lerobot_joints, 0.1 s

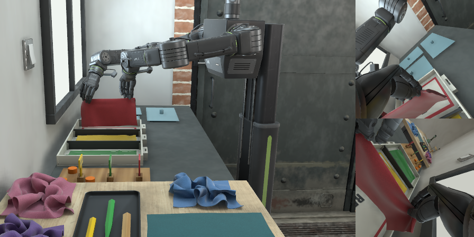R joints 66 34 -69 73 87 -52 -56, 638 -122 156, 31 -4 -95, 19 98 2, 0, tips 15 33 104, 17 48 105, 5 41 107, -10 39 102, -23 40 92. L joints 82 18 -95 92 94 -46 -24, 464 -95 176, 4 -2 -100, 4 100 -2, 0, tips 11 -35 105, 20 -42 105, 3 -43 106, -11 -38 102, -23 -40 92. Torso joints 778. Base. Camera 705 1534 501, -26 -93 -25, -96 26 3
{"right_j1.pos": 66.0, "right_j2.pos": 33.8, "right_j3.pos": -69.5, "right_j4.pos": 73.1, "right_j5.pos": 86.9, "right_j6.pos": -52.1, "right_j7.pos": -55.6, "right_grip.pos": 0, "right_thumb_x.pos": 14.5, "right_thumb_y.pos": 32.8, "right_thumb_z.pos": 103.7, "right_index_x.pos": 17.0, "right_index_y.pos": 47.8, "right_index_z.pos": 104.5, "right_middle_x.pos": 4.9, "right_middle_y.pos": 40.8, "right_middle_z.pos": 106.7, "right_ring_x.pos": -10.2, "right_ring_y.pos": 38.6, "right_ring_z.pos": 102.5, "right_little_x.pos": -23.1, "right_little_y.pos": 40.0, "right_little_z.pos": 92.2, "left_j1.pos": 82.0, "left_j2.pos": 17.9, "left_j3.pos": -95.0, "left_j4.pos": 92.1, "left_j5.pos": 94.2, "left_j6.pos": -46.3, "left_j7.pos": -23.6, "left_grip.pos": 0, "left_thumb_x.pos": 10.9, "left_thumb_y.pos": -35.5, "left_thumb_z.pos": 105.3, "left_index_x.pos": 19.9, "left_index_y.pos": -41.7, "left_index_z.pos": 105.4, "left_middle_x.pos": 3.1, "left_middle_y.pos": -42.8, "left_middle_z.pos": 105.8, "left_ring_x.pos": -10.6, "left_ring_y.pos": -38.5, "left_ring_z.pos": 102.2, "left_little_x.pos": -23.5, "left_little_y.pos": -39.9, "left_little_z.pos": 91.7, "t1.pos": 777.9, "forward.pos": 0.0, "left.pos": 0.0, "turn_left.pos": 0.0}

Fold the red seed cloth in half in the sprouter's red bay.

{"right_j1.pos": 67.0, "right_j2.pos": 34.2, "right_j3.pos": -69.2, "right_j4.pos": 73.9, "right_j5.pos": 87.0, "right_j6.pos": -53.2, "right_j7.pos": -54.7, "right_grip.pos": 0, "right_thumb_x.pos": 14.4, "right_thumb_y.pos": 45.8, "right_thumb_z.pos": 98.7, "right_index_x.pos": 16.7, "right_index_y.pos": 42.2, "right_index_z.pos": 102.6, "right_middle_x.pos": 4.4, "right_middle_y.pos": 33.3, "right_middle_z.pos": 102.7, "right_ring_x.pos": -10.2, "right_ring_y.pos": 38.6, "right_ring_z.pos": 102.5, "right_little_x.pos": -23.0, "right_little_y.pos": 39.9, "right_little_z.pos": 92.2, "left_j1.pos": 83.1, "left_j2.pos": 18.0, "left_j3.pos": -94.3, "left_j4.pos": 92.6, "left_j5.pos": 95.1, "left_j6.pos": -47.3, "left_j7.pos": -23.1, "left_grip.pos": 0, "left_thumb_x.pos": 13.8, "left_thumb_y.pos": -53.2, "left_thumb_z.pos": 98.4, "left_index_x.pos": 16.9, "left_index_y.pos": -31.7, "left_index_z.pos": 101.0, "left_middle_x.pos": 3.8, "left_middle_y.pos": -36.6, "left_middle_z.pos": 102.7, "left_ring_x.pos": -10.6, "left_ring_y.pos": -38.4, "left_ring_z.pos": 102.2, "left_little_x.pos": -23.4, "left_little_y.pos": -39.9, "left_little_z.pos": 91.7, "t1.pos": 764.9, "forward.pos": 0.0, "left.pos": -0.1, "turn_left.pos": 0.0}
